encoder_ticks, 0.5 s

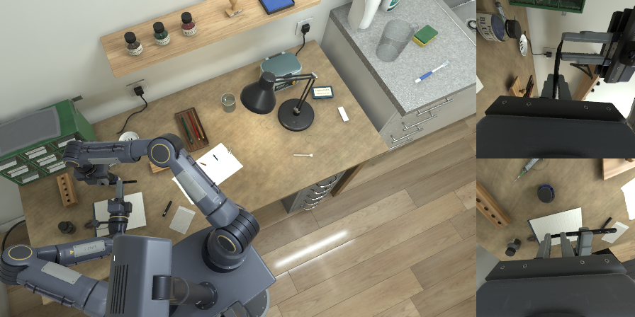R joints -17 72 38 53 -47 83 82, 531 105 169, -11 3 -99, -49 -87 3, 18. L joints 29 70 24 127 140 75 46, 494 54 153, 87 -50 0, 1 0 100, 9. Torso joints 525. Base. Camera -122 -101 1416, 32 -20 -92, -57 -82 -2
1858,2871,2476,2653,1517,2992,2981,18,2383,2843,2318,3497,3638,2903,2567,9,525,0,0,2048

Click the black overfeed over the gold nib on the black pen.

1851,2879,2473,2635,1517,3002,2976,17,2384,2842,2319,3496,3640,2905,2567,0,525,0,0,2048
